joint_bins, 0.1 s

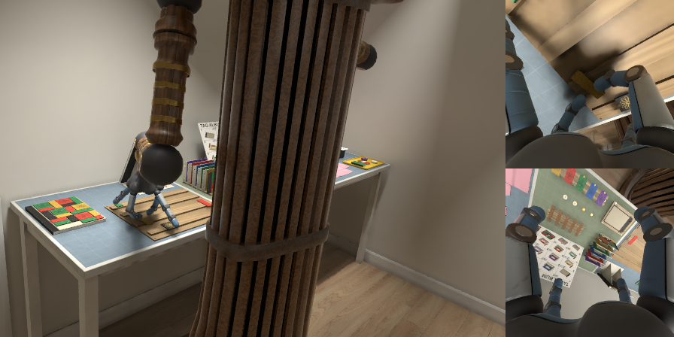R joints 78 77 -90 123 79 -97 -45, 534 -402 1246, 0 0 -100, 0 100 0, 195, tips 0 -110 179, 109 0 179, 0 109 179, -109 0 179. L joints -28 -26 14 114 6 -88 133, 346 219 833, 0 0 -100, 46 -89 0, 29, tips 0 24 163, 146 0 157, 0 -24 163, -146 0 157. Torso joints 610. Base. Camera -936 681 1470, 77 -56 -29, -56 -82 11

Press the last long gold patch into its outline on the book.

128 128 128 128 128 128 128 255 128 128 128 128 128 128 128 128 128 128 128 128 128 128 128 126 128 130 128 38 128 128 128 128 128 128 128 128 128 128 128 128 128 128 128 128
